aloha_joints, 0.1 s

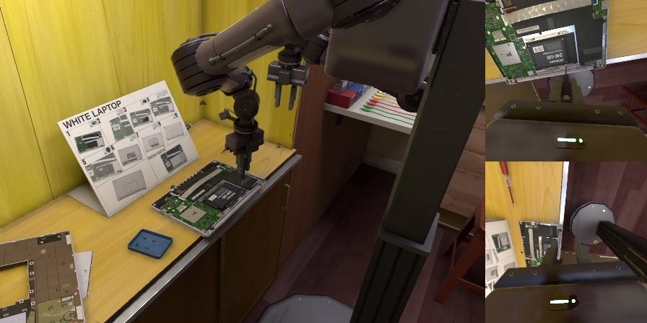R joints -21 5 -12 132 -1 -110 94, 322 -172 1047, 0 -1 -100, -99 -16 0, 32. L joints 57 8 -101 75 -66 -28 -42, 366 -21 880, 0 0 -100, -29 -96 0, 15. Torso joints 936. Base. Camera -99 800 1501, 42 -73 -54, -85 -52 5
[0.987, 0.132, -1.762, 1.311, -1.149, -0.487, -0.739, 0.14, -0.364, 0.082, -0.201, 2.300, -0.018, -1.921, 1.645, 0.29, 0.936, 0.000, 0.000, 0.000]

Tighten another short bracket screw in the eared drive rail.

[0.913, 0.146, -1.654, 1.293, -1.188, -0.567, -0.362, 0.00, -0.364, 0.083, -0.202, 2.299, -0.018, -1.921, 1.645, 0.29, 0.936, 0.000, 0.000, 0.000]
